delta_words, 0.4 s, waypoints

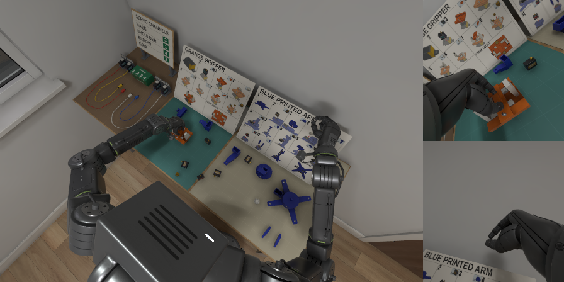R 325 657 385, -12 54 84, 55 -67 51, 0, tips 13 31 104, 13 47 105, 5 37 62, -8 33 55, -18 33 50. L -188 973 524, 4 100 -6, -60 -2 -80, 9, tips 13 -23 105, 13 -53 105, 5 -37 55, -9 -35 48, -18 -34 44. Base. Camera 1049, -3 90 43, 100 4 0

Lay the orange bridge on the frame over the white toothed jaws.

R right 0 tipaway 0t500500500i500500500m500500500r500500500l500500500 L left 1 down 2 tipaway 1 open 2t500502500i500499500m500500500r500500500l500500500 B501500500
